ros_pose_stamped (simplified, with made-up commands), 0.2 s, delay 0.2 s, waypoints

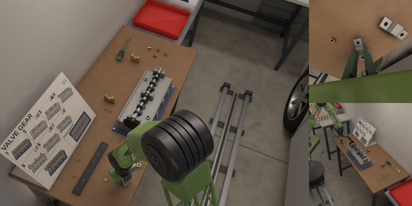R 591 143 13, 0 0 -100, 21 -98 0, 17. Base. Camera 194 300 1205, 50 -31 -81, -40 -91 11
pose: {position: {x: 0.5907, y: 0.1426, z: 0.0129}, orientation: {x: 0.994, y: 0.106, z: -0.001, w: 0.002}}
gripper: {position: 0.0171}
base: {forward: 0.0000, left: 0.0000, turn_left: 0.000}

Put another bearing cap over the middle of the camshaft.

pose: {position: {x: 0.5913, y: 0.1427, z: 0.0151}, orientation: {x: 0.994, y: 0.109, z: -0.001, w: 0.001}}
gripper: {position: 0.0078}
base: {forward: 0.0002, left: -0.0002, turn_left: 0.000}
